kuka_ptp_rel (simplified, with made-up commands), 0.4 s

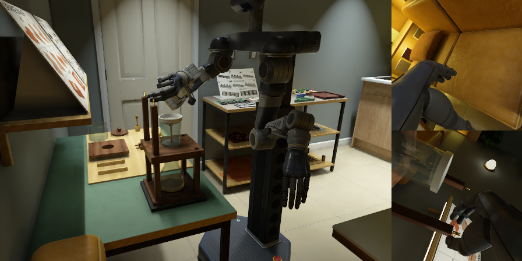R joints 5 55 -64 104 -1 -59 -30, 542 117 354, 97 -4 -24, 6 100 8, 28, tips 15 25 125, 24 68 126, 6 68 125, -10 40 66, -21 39 59. L joints 84 -6 -8 123 17 -84 -27, 223 482 86, 0 0 -100, -70 -72 0, 96, tips 15 12 123, 21 -106 124, 4 -106 125, -13 -107 122, -28 -104 102. Torso joints 615. Base. Camera 810 1046 547, -41 -86 -32, -90 43 0

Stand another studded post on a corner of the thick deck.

R: PTP_REL {A1 12.88, A2 -0.81, A3 0.50, A4 11.89, A5 13.77, A6 -5.43, A7 -5.10}
R: GRIP(27.0)
R: SET_thumb({thumb_x -0.2, thumb_y 1.1, thumb_z 0.0})
L: PTP_REL {A1 -0.03, A2 0.19, A3 -0.05, A4 0.07, A5 -0.05, A6 -0.24, A7 0.15}
SET_torso({t1 -1.1})
